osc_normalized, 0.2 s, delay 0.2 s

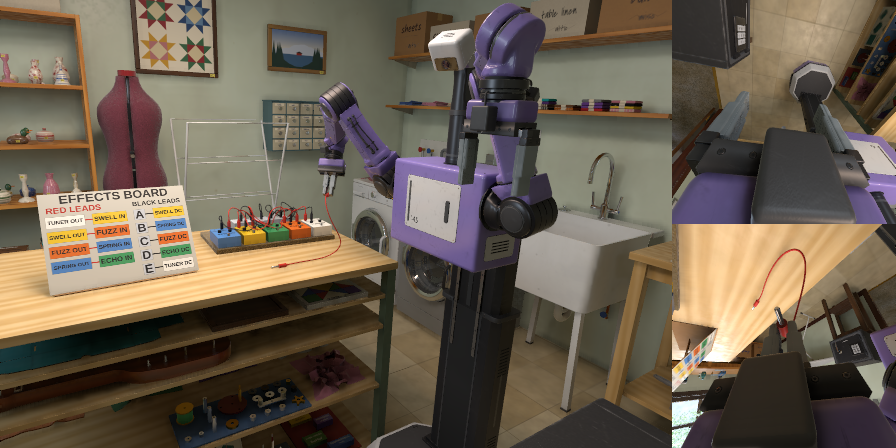R 142 -522 1101, 34 35 -87, -72 70 0, 13. L 383 394 1304, 0 0 -100, 0 -100 0, 94. Base. Camera 947 855 1413, -50 -82 -26, -86 51 3

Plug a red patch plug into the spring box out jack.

[-0.137, -0.008, -0.291, 0.000, 0.000, 0.000, 1.00, 0.000, 0.000, 0.000, 0.000, 0.000, 0.000, -1.00, 0.000, 0.000, 0.000]
